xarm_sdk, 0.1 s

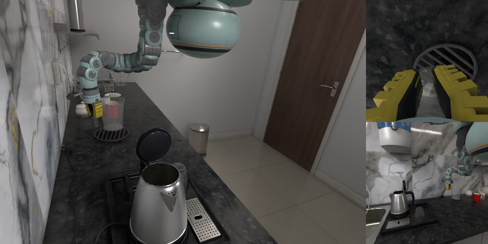R 492 -33 164, -9 -4 -100, 54 -84 -2, 11. Camera 496 925 530, -39 -83 -39, -92 39 8
arm.set_servo_cartesian([491.8, -32.9, 163.6, -179.0, 5.3, 32.9])
arm.set_gripper_position(112)

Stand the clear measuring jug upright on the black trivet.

arm.set_servo_cartesian([495.7, -51.7, 168.6, -179.2, 6.7, 29.8])
arm.set_gripper_position(53)
